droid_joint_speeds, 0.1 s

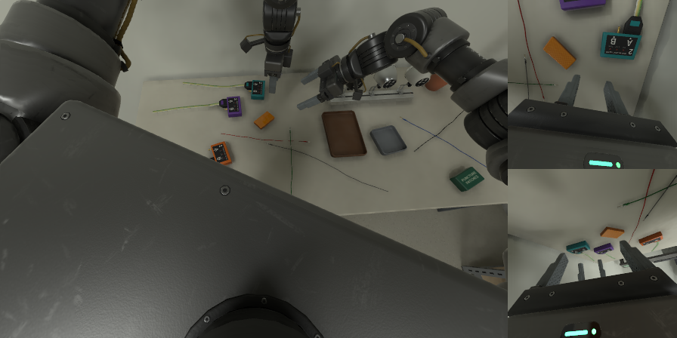R joints 81 8 -86 65 -59 20 47, 578 69 902, -15 65 -75, -97 -23 0, 96. L joints 105 18 -121 88 -62 15 83, 577 173 901, 1 -4 -100, 98 22 0, 45. Torso joints 712. Base. Head 25 69. Camera 102 25 1381, 33 15 -93, 42 -91 0

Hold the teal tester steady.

[0.00, -0.01, -0.01, -0.02, 0.00, 0.01, -0.01, 0.12, -0.01, 0.01, -0.01, -0.02, 0.01, 0.01, -0.02, 0.59, 0.000, 0.102, 0.002, 0.47, 0.00, 0.00]
